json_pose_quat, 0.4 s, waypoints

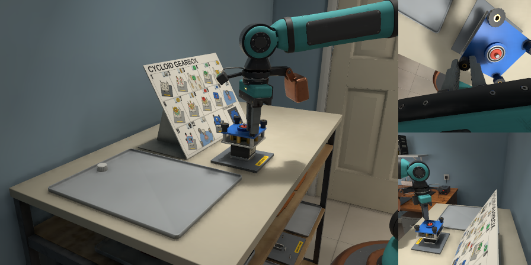R 455 337 118, 1 0 -100, 81 -59 0, 20. Base. Camera -6 1088 399, 62 -72 -32, -76 -65 0
{"arm": {"position": [0.455, 0.337, 0.118], "rotation": [0.000, -0.890, -0.455, -0.004], "gripper": 0.020}, "base": [0.000, 0.000, 0.000]}

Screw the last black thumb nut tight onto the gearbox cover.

{"arm": {"rotation": [0.002, -0.871, -0.491, -0.003], "gripper": 0.000}}
